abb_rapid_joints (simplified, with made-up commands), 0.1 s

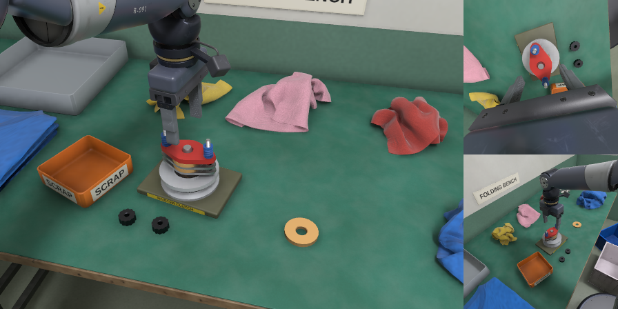R joints 9 37 66 0 77 -91, 570 -81 148, 0 -1 -100, -99 13 0, 74. Torso joints 413. Camera 37 -313 559, 74 21 -64, 27 -96 0
MoveAbsJ [9.0,37.1,66.1,-0.3,76.9,-91.2], v10, fine, tool0;
g_MoveTo 73.9;
Set_torso [413.4];

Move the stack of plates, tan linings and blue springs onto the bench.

MoveAbsJ [9.0,38.5,68.6,-0.3,73.0,-91.2], v150, fine, tool0;
